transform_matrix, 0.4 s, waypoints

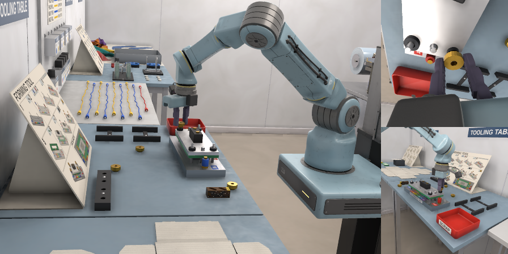R 505 -149 92, 0 1 -100, 86 52 0, 26. Base. Camera 748 1255 480, -18 -94 -27, -98 17 7
matrix: -0.517 0.856 -0.001 0.505 0.856 0.517 0.006 -0.149 0.006 0.002 -1.000 0.092; gripper: 0.026
base: 0.000 0.000 0.000

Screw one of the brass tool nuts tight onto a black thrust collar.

matrix: -0.523 0.852 -0.002 0.505 0.852 0.523 0.007 -0.149 0.007 0.002 -1.000 0.092; gripper: 0.041
